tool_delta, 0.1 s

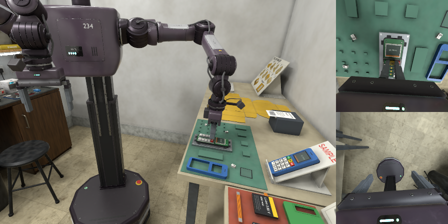R -370 218 525, 0 100 0, -99 0 -16, 110. L 194 381 644, 0 100 0, -30 0 -96, 13. Base. Camera 1276, 1 40 92, 100 -2 0

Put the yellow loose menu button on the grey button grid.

R500500500500500500500 L500501503500500500497
